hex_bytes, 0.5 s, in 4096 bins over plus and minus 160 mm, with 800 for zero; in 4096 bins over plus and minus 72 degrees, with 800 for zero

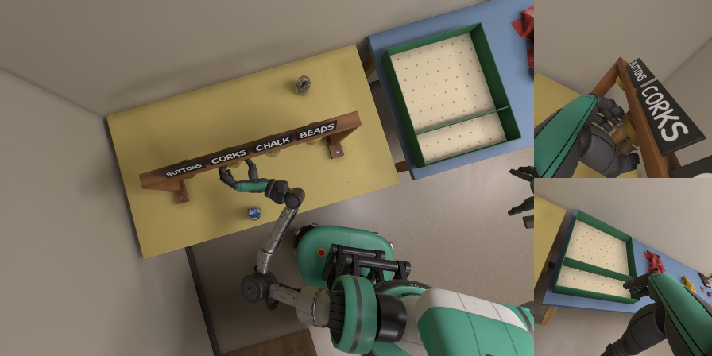R 694 894 21, 0 100 0, 14 0 99, 96, tips 15 -12 123, 21 106 124, 4 106 125, -13 107 122, -28 104 102. L -112 948 119, -49 20 85, 87 1 50, 50, tips 16 -16 124, 22 -81 126, 5 -81 126, -12 -80 122, -27 -77 109. Base. Camera 1247, -1 100 7, 100 1 0

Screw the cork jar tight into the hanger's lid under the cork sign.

8008008008008008000008008008008008008008008008008008008008008008007C480383466F87D8494FA7FB89E8027F876B7F780376D8018007757F5802759800800800800
